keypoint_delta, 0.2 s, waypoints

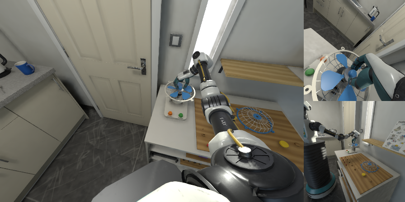R 210 519 600, 0 100 0, -99 0 16, 29, tips 15 25 124, 24 69 125, 6 69 125, -10 40 66, -21 39 60. Base. Head -26 47. Camera 705, 0 74 67, 100 0 0

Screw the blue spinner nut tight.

R501500500479499503521499496t500511498i499492499m500496500r500500500l499501499 B499500500
